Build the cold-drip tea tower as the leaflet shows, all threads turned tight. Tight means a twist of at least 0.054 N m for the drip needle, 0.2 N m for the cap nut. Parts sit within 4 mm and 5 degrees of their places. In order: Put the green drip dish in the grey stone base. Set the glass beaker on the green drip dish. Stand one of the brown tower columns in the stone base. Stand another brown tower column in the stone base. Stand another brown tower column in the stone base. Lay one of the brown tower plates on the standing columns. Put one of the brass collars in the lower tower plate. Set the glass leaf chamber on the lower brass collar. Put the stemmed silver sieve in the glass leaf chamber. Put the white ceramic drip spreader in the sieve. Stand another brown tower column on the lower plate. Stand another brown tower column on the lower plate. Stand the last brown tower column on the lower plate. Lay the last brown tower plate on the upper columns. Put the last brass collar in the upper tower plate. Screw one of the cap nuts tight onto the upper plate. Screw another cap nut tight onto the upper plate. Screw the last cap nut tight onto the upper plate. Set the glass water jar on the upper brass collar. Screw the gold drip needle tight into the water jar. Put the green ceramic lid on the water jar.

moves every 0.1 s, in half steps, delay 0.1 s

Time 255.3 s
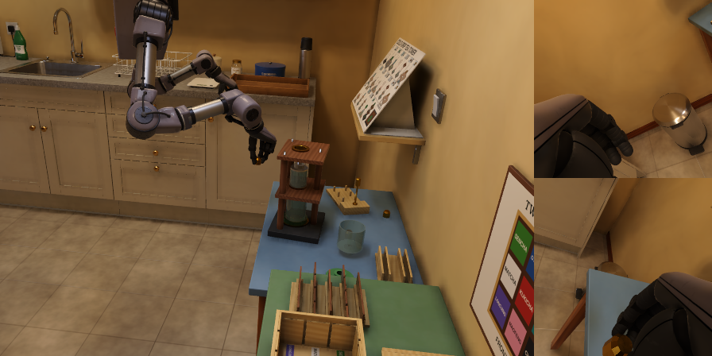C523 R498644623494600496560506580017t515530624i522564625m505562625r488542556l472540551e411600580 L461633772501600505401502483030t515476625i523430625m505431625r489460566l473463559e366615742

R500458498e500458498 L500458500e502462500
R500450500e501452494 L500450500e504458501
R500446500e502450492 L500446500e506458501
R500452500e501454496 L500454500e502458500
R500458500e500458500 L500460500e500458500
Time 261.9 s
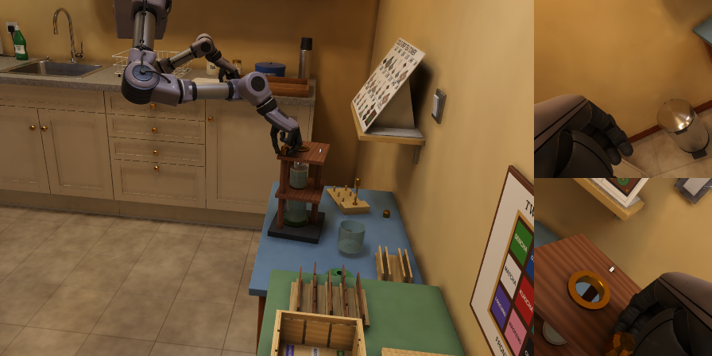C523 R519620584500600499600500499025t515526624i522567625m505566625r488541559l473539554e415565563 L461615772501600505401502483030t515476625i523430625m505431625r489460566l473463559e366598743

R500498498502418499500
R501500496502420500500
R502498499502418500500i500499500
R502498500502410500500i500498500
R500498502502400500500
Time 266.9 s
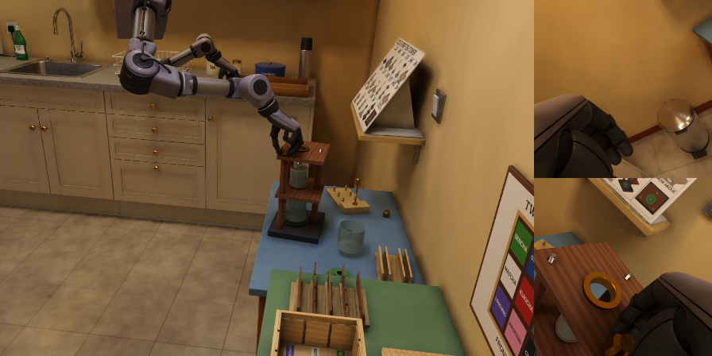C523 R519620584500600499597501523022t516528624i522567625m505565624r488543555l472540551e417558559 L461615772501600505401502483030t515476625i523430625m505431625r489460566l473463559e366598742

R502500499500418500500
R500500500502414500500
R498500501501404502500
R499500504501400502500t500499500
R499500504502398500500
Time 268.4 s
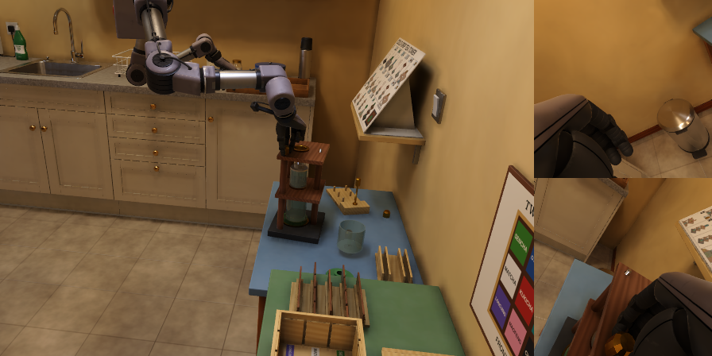C523 R519620584499600499550501586016t515532623i522564625m505562624r489541560l473538554e430559562 L461615772501600505401502483030t515476625i523430625m505431625r489460566l473463559e366598743

R502500500500584498500t503519493i499488496m500492497l500501498
R502500500500584498500t502516495i499490497m500494498r500501498l500501498
R502500500501586496500t502514496i499491498m500495498
R502500500500590498500i499492498r500501499l500501499
R502500499498596500500t502516495
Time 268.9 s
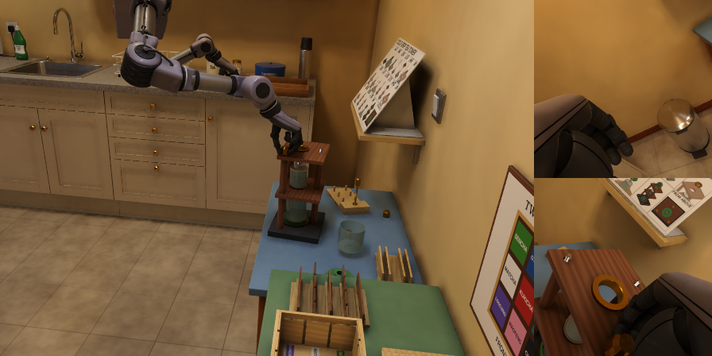C523 R519619584499600500597500524018t515530624i522564625m505562624r488542556l472540551e418557558 L461615772501600505401502483030t515476625i523430625m505431625r489460566l473463559e366598742

R502500499498600500500i499492497
R502500499498604500500t502518494i499491497m500495498
R503500497498606500500t503520493m500494498
R503500497498604501500t503522492i499490497m500493497
R500500498498606501500t503524491
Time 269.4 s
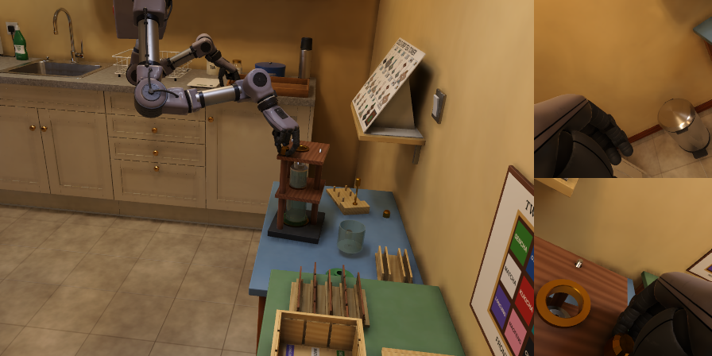C523 R519620584501600501579500438018t515530624i522563625m505562624r488543556l472540551e419585584 L461615773501600506401502483030t515476625i523430625m505431625r489460566l473463559e366598742

R500498498498604501500i499490497
R500498498498596501500t502512497i500495499m500497499
R500498498497576503500t500499500i500499500m500499500
R500498498497536503500i500501500m500501500
R500500498498488501500t501500500
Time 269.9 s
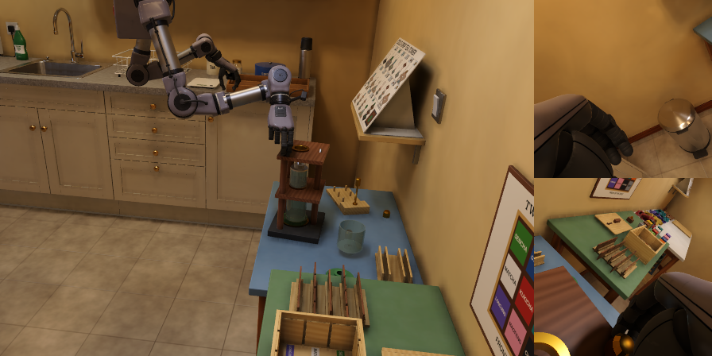C523 R519619584501600501509501400018t514529624i522563625m505562624r488543556l472540551e439593609 L461615772502600506401502483030t515476625i523430625m505431625r489460566l473463559e367598742

R500500498500446500500t501500500i500502500m500501500
R500500498500418500500m500501500
R499500498500402500500m500501500
R498500500500396500500
R500498500500396500500
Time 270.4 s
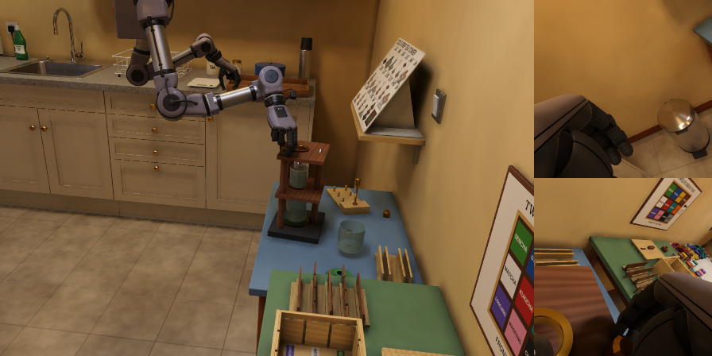C523 R520620584500600500550500414024t515526624i522565625m505564624r488543556l472540551e427592598 L461615772501600505401502483030t515476625i523430625m505431625r489460566l473463559e366598742

R500498500500396500500t500502499
R500498500500394498500
R500500502502396499500
R500500502504400501500
R500498498502410500500
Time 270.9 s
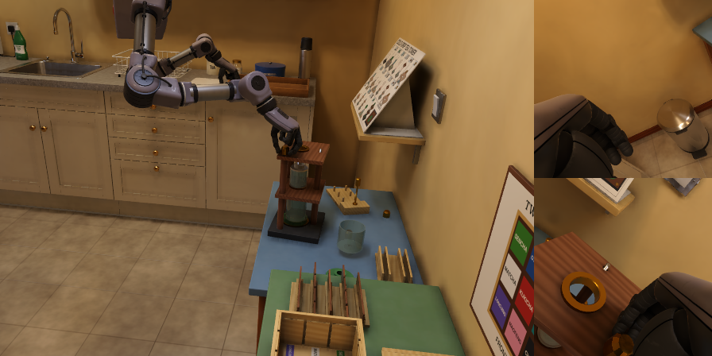C523 R519620584500600499600500491023t515527624i522566625m505564624r488543556l472540551e415569566 L461615772501600505401502483030t515476625i523430625m505431625r489460566l473463559e366598743

R500498498502416500500t499500500
R500500498502418500500
R500500498502418500500
R500500498502414500500
R500500500502406500500i500499499
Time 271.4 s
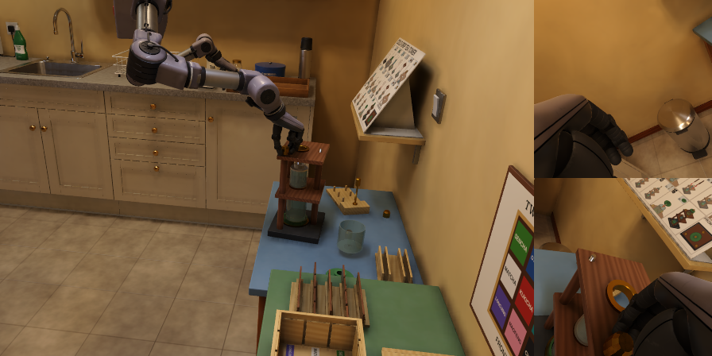C523 R520620584500600499577501564023t514527624i522567625m505564624r488543556l472540551e424553557 L461615772502600505401502483030t515476625i523430625m505431625r489460566l473463559e366598742

R499500504502398500500i500498499
R497498503501396502500
R500498502500406502500t501502501i500501500m500499501r500497510l501497509
R500498500500424502500t501503501m500502501
Rt501504501
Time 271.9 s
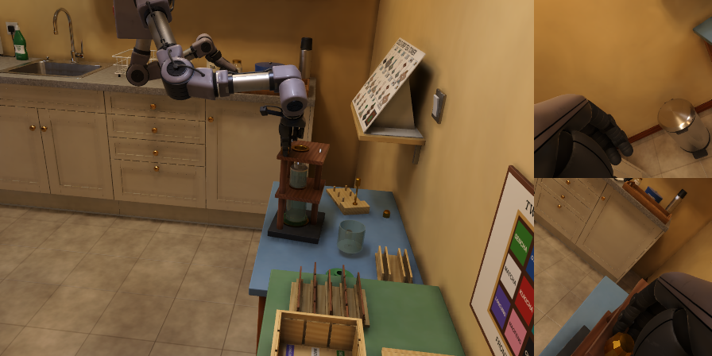C523 R520619584501600500499500600023t514527624i522567625m505564625r488542558l473539553e444566573 L461615772502600506401502483030t515476625i523430625m505431625r489460566l473463559e367598742

R500500500499512504500t501507498i500497500m500497499l500500501
R498502500498554501500t502523491i499488497m500488495r500501498l500501498
R498502500498584500500t504536483i498481494m500481492r500500497l500500497
R498500500500600500500r500500497
R500500500502602500500i498481494m500483493r500500497l500500498
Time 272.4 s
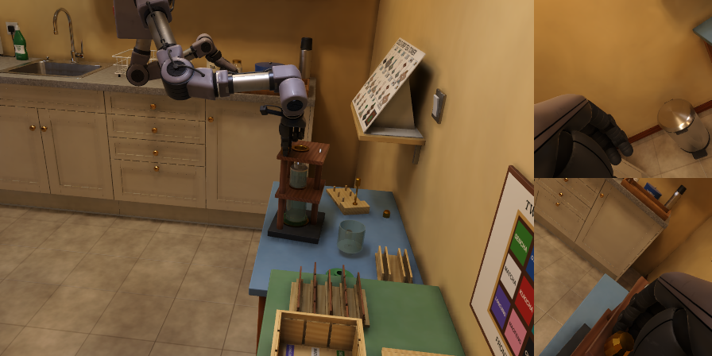C523 R520620584500600499518501598017t514532623i522566625m505563624r489540564l473538558e439565569 L461615772501600505401502483030t515476625i523430625m505431625r489460566l473463559e366598742

R500500500502598499500t505532485i499482494m500484493r500500497l500500498
R500500500500592498500t505530487i499484495m500486494l500500498
R502500500500586498500t504525490i499486496m500488495r500501497l500500498
R501498502500582498500t503522492i499488497m500490496l500501498
R501498502501584496500t502519493i499490497m500492497r500501497l500501498
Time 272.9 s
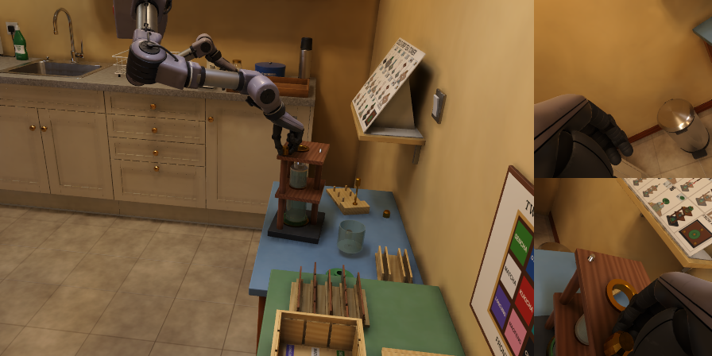C523 R519620584499600499587501550016t515532624i522565625m505562624r489540559l473537555e422553556 L461615772501600505401502483030t515476625i523430625m505431625r489460566l473463559e366598742

R501500502500592498500t502516495i499492498m500493498r500501498l500501498
R502500500499596498500t502514496i499493498m500495498l500501498
R504500501499602498500t502513496i500494498r500501499
R502500499498604500500m500496498r500501499l500501499
R502498499500606500500l500501499
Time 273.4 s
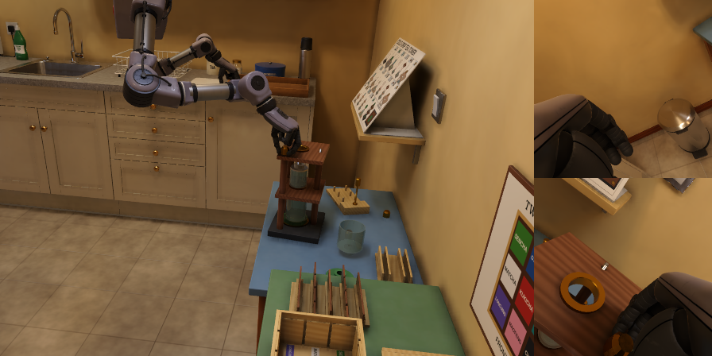C523 R519620584500600501595500470018t515530624i522565625m505562624r488542556l472539551e415575571 L461615772501600506401502483030t515476625i523430625m505431625r489460566l473463559e366598742

R502498499498606500500t503520493i499493498m500494498
R502498499498604501500t503524491i499491497m500492497
R504498499498602501500t503525491
R502498499498592501500t502512497i500495499m500496499
R502498499498576501500t501499500i500501500m500500499
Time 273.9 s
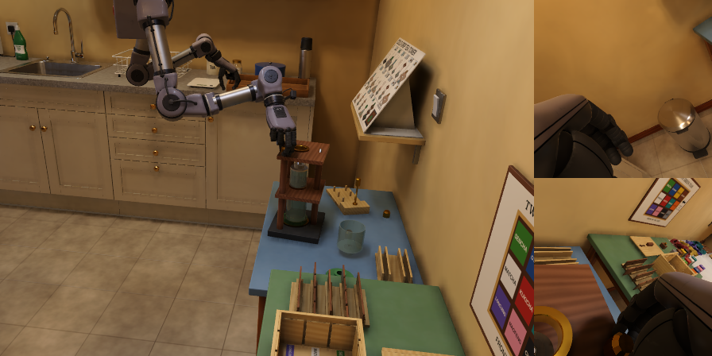C523 R519620584501600501531501405017t514530624i522564624m505561624r488543556l472540551e432593603 L461615773501600506401502483030t515476625i523430625m505431625r489460566l473463559e366598742

R502498499498550501500m500501500
Rt501499500i500501500
Rt501500500i500502500m500501500
Rt501499500i500502500m500501500
Rt500501500i500501500m500500499
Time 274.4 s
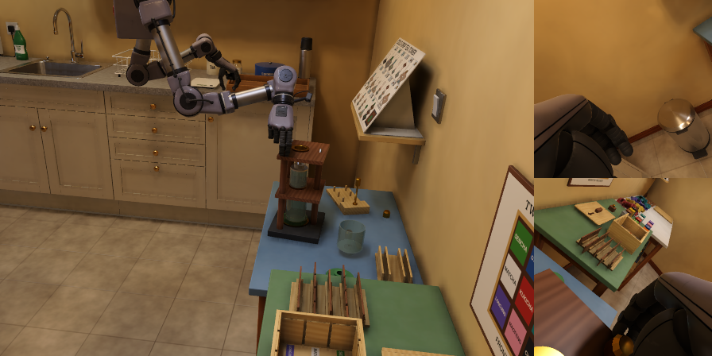C523 R519619584500600500494500400022t514527624i522565625m505563625r488543556l472540551e441592610 L461615772501600505401502483030t515476625i523430625m505431625r489460566l473463559e366598742

R500498498500486500500t501500500i500499500
R500498500500464500500i500498500
R498500500500438500500
R498502500500414500500t500501499
R500500498500402500500m500500501
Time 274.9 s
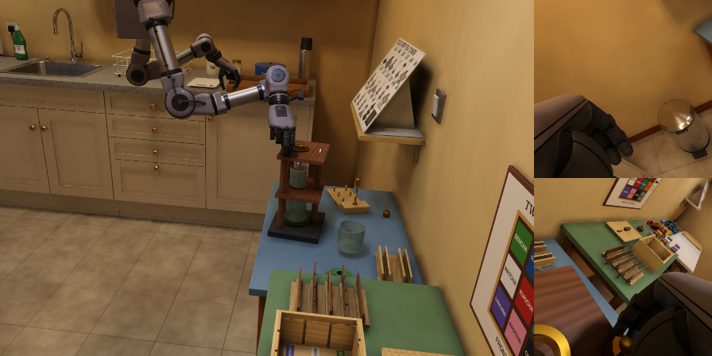C523 R519619584500600500527500404023t516526624i522565625m505563624r488543556l472540551e435593607 L461615772501600505401502483030t515476625i523430625m505431625r489460566l473463559e366598742

R500500498500398500500t499501500
R500498500500398498500t499501500
R498498500502396499500t499502500
R500498500502396499500
R501498502502396499500t500501500
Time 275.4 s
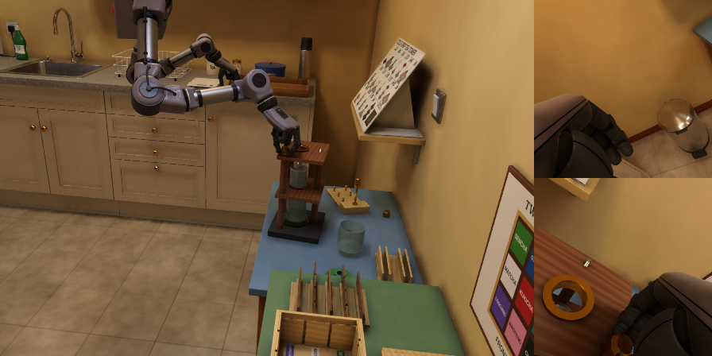C523 R519619584500600499594500465023t515526624i522565625m505563625r488543556l472540551e417581578 L461615772501600505401502483030t515476625i523430625m505431625r489460566l473463559e366598743

R500500502504402501500
R500500500504412501500
R500498498502418500500m500500499
R500500498502418500500
R501498496502420500500
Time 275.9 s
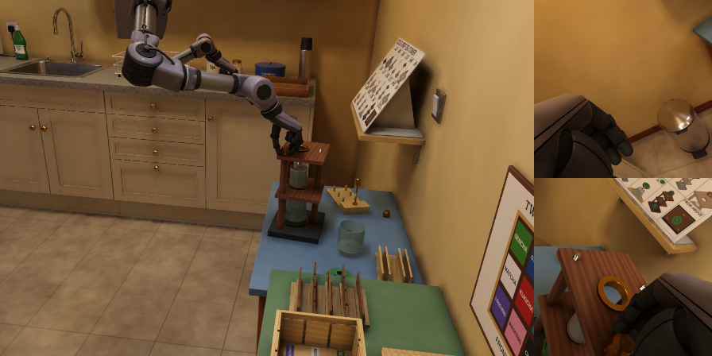C523 R519620584500600499588501547023t515527624i522566625m505564624r488543556l472540551e420554557 L461615772501600505401502483030t515476625i523430625m505431625r489460566l473463559e366598742

R500498498502412500500
R500498500502404500500i500498500
R499498504502398500500
R500500502501398502500i500499500m500503501r500499502l500499502
R500500502500408502500t500504500i500501500r500497511l501498509
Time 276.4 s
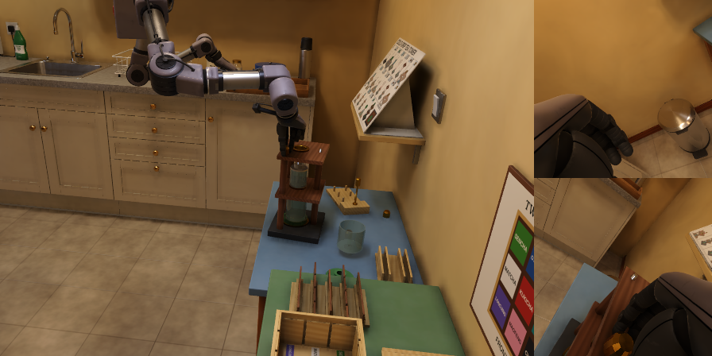C523 R520619584501600500522500597023t515527624i522566625m505564624r488543556l472540551e434562565 L461615772501600506401502483030t515476625i523430625m505431625r489460566l473463559e367598742

R500498502500426502500t501506499i500497499m500499500r500497510
R498498500499468504500t502519494i499490497m500491497r500499505l500499504
R500500502499516504500t504532486i499483494m500484493r500501498l500500498
R498502500498560501500t505539480i498480493m500483492r500500497
R500500500500586500500t505537481r500500497l500500498
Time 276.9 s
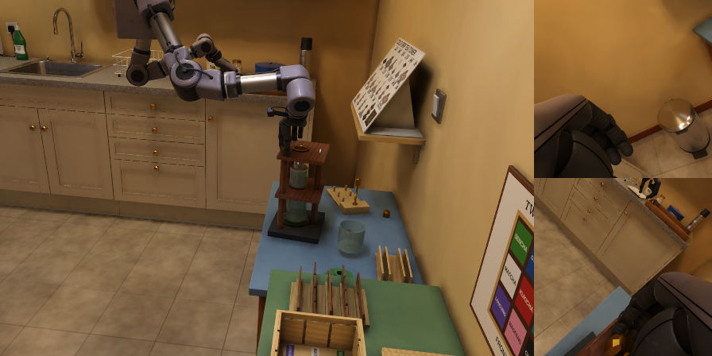C523 R519619584500600500494500600017t515531624i522564624m505562624r489541563l473538557e447567576 L461615772501600505401502483030t515476625i523430625m505431625r489460566l473463559e366598742

R500500498500600500500t505537482r500500497l500500498
R500500498500606500500t505535483m500484493l500500498
R500500500500600500500t504531486i499483494m500486494r500501497l500500498
R500500500500588498500t504527489i499486495m500488495l500501498
R502500500500584498500t503523491i499488496m500490496r500501497l500501498
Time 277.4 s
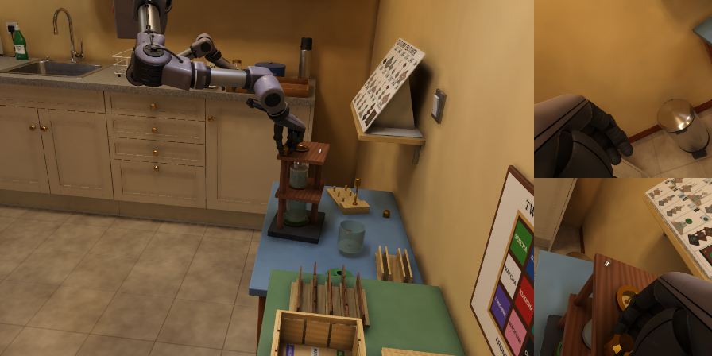C523 R519619584499600499573501568017t514532623i522564625m505563624r488541559l473538554e426554558 L461615772501600505401502483030t515476625i523430625m505431625r489460566l473463559e366598743

R502500500500584498500t503520493i499489497m500491497l500501498
R502500500500586498500t503518494i499490498m500493498r500501498
R502500500500590498500t503518494i499491498r500501499l500501499
R502500499500598498500t503517495m500494498r500501499
R502500499498604500500t502517495i499492498m500495498l500501499
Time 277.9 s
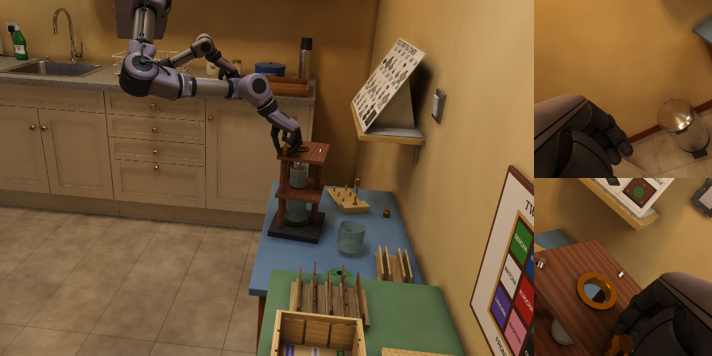C523 R519619584500600501600500495017t515530624i522564625m505562624r488542556l472539551e416562561 L461615772501600505401502483030t515476625i523430625m505431625r489460566l473463559e366598742

R502500499498602501500
R502500499498604501500i499493498
R502500499498606501500t503517495m500496498
R502500499498604501500i500494498
R500500498498602501500t503515496i500495499m500497499
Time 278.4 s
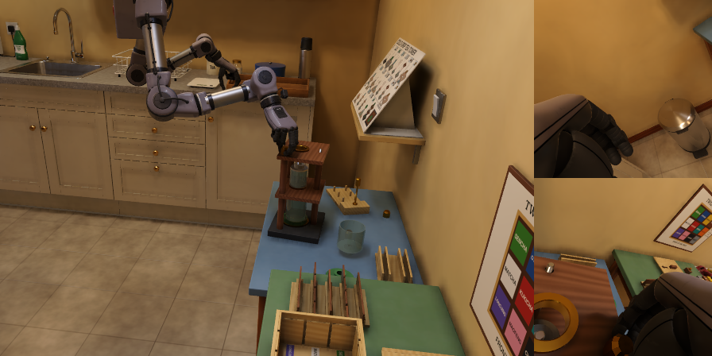C523 R519619584501600501554500416018t514529624i522563625m505562624r488543555l472540550e424590593 L461615773501600506401502483030t515476625i523430625m505431625r489460566l473463559e367598742

R500500498500590502500t501507498i500498499m500499499
R500498498499568504500t499500500i500501500m500500501
R500498498497528503500m500501500
R502500500498480501500t501500500i500501500
R500502500500438502500i500501500m500501499
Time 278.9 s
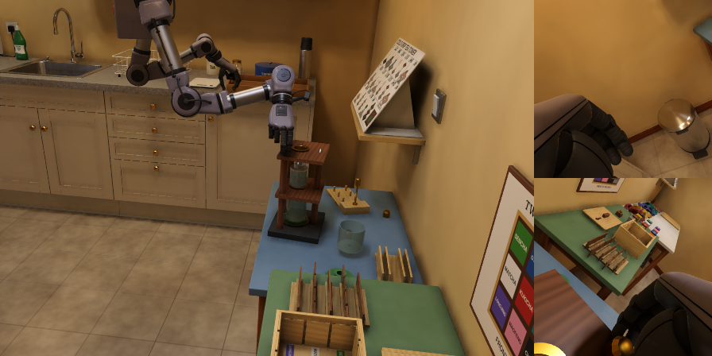C523 R520619584501600500503500400021t513527625i522564625m505563624r488543555l472540550e440592609 L462615772502600506401502483030t515476625i523430625m505431625r489460566l473463559e366598742

R499500498500414502500t501499500i500502500m500502500
R499500498500402500500
R498500500500396500500t500500499m500501500
R500500500500394500500
R500498500502396499500
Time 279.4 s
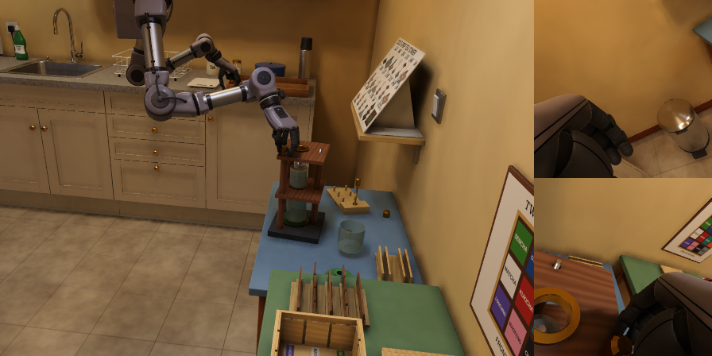C523 R519619584500600499575499434025t514526624i522566625m505565624r488543555l472540550e423589592 L461615772501600505401502483030t515476625i523430625m505431625r489460566l473463559e366598743

R500498500502396499500
R500498502502396500500t499501500
R500500502502402500500r500500501l500500501
R500500500504410501500t500500501m500501500r500498504l500498504
R501498496504416501500i500501500m500502501r500497506l501498505
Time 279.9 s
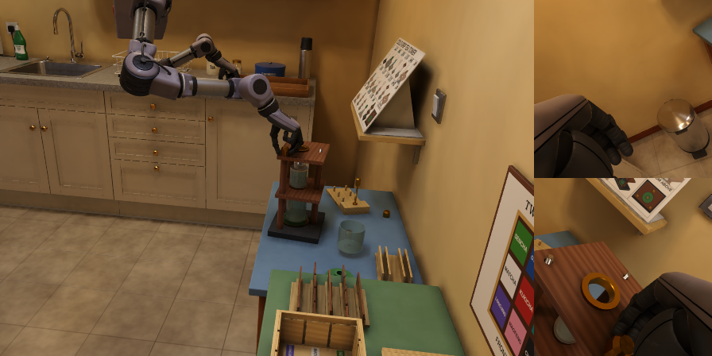C523 R519620584500600499598500520024t514526624i522566625m505565624r488543556l472540551e416562561 L461615772501600505401502483030t515476625i523430625m505431625r489460566l473463559e366598743

R501498496502418500500t501500500r500498506l500498505
R502498499500418500500
R500498500502412500500
R500498500502402500500r500500501
R501498502502396500500
